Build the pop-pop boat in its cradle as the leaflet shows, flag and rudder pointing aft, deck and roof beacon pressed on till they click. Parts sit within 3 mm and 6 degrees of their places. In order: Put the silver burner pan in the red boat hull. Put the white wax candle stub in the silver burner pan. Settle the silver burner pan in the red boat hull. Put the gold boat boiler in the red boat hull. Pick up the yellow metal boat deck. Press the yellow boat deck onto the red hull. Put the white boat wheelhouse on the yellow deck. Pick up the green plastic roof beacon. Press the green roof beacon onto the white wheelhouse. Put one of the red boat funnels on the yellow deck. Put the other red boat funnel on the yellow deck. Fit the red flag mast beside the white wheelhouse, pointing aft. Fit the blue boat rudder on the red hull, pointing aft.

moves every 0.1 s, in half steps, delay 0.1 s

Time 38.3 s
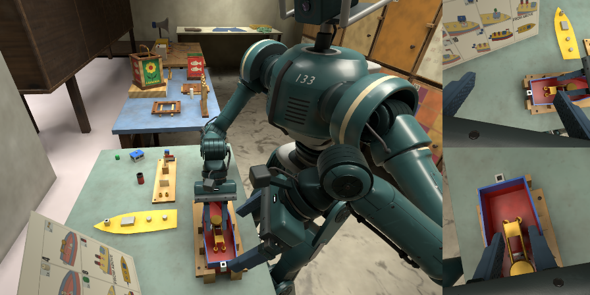C532 R497636358505587451400502492033e493619453 L506594319440579511517500598100e599591295

R452462584496518501500e489500573 L431498580500492500465e367526510
R451460586496518499500e487494575 L425502580500494500500e362526525
R451458588496518499500e491490574 L420504577500494500500e367520538
R451458588496518501500e494486576 L417504574500494500500e378514548
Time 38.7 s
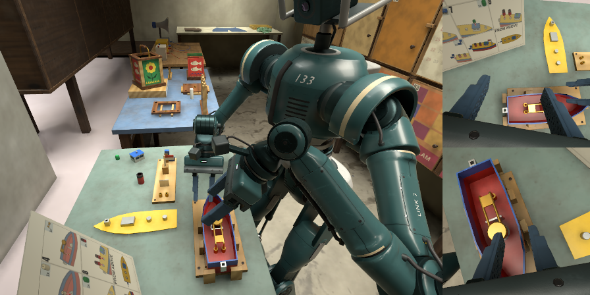C532 R487627377498585448400501506033e491619470 L492593337440580507511500599064e571595297

R449458586496518501500e495482575 L416506572502494500500e393498544
R449458586496518501500e497478575 L416510568501494498500e407482539
R451458588496518501500e501476574 L414516562500492498500e416484545
R451460588498518500500e506474575 L412518560500492500500
